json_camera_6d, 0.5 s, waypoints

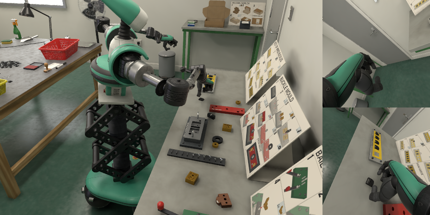R 237 -74 1482, 1 86 52, 57 -43 70, 21, tips 17 22 106, 17 73 107, 7 43 74, -10 40 65, -21 39 59. L 80 -444 1922, 31 61 73, -88 47 -1, 14, tips 17 -27 106, 17 -67 108, 6 -44 74, -10 -40 66, -21 -39 60. Base. Camera 731, -1 -86 -51
{"right": {"position": [0.237, -0.074, 1.482], "rotation": [-0.822, -0.288, 0.492, 0.570, -0.430, 0.701], "gripper": 0.021, "thumb": [0.017, 0.022, 0.106], "index": [0.017, 0.073, 0.107], "middle": [0.007, 0.043, 0.074], "ring": [-0.010, 0.040, 0.065], "little": [-0.021, 0.039, 0.059]}, "left": {"position": [0.080, -0.444, 1.922], "rotation": [0.346, 0.642, -0.684, -0.885, 0.466, -0.009], "gripper": 0.014, "thumb": [0.017, -0.027, 0.106], "index": [0.017, -0.067, 0.108], "middle": [0.006, -0.044, 0.074], "ring": [-0.010, -0.040, 0.066], "little": [-0.021, -0.039, 0.060]}, "base": [0.000, 0.000, 0.000]}

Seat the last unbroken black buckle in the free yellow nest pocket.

{"right": {"position": [0.238, -0.041, 1.505], "rotation": [-0.830, -0.282, 0.482, 0.558, -0.433, 0.708], "gripper": 0.018, "thumb": [0.017, 0.023, 0.106], "index": [0.017, 0.070, 0.107], "middle": [0.006, 0.043, 0.073], "ring": [-0.010, 0.040, 0.065], "little": [-0.021, 0.039, 0.058]}, "left": {"position": [0.080, -0.444, 1.923], "rotation": [0.346, 0.642, -0.684, -0.885, 0.466, -0.009], "gripper": 0.014, "thumb": [0.017, -0.027, 0.106], "index": [0.017, -0.067, 0.108], "middle": [0.006, -0.044, 0.074], "ring": [-0.010, -0.040, 0.066], "little": [-0.021, -0.039, 0.060]}, "base": [0.000, 0.000, 0.000]}
